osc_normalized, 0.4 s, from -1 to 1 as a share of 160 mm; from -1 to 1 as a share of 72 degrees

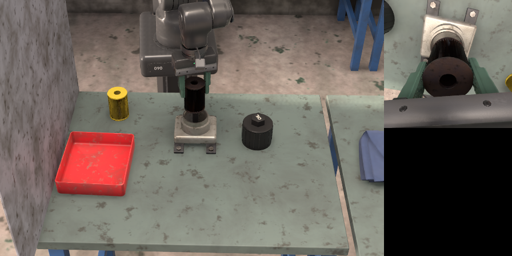R 531 26 163, 1 0 -100, 20 -98 0, 56. Camera 1910 -61 1221, -76 4 -65, 6 100 -1

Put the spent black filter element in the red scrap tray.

[0.178, -0.402, 0.082, 0.000, 0.006, -0.094, 0.09]
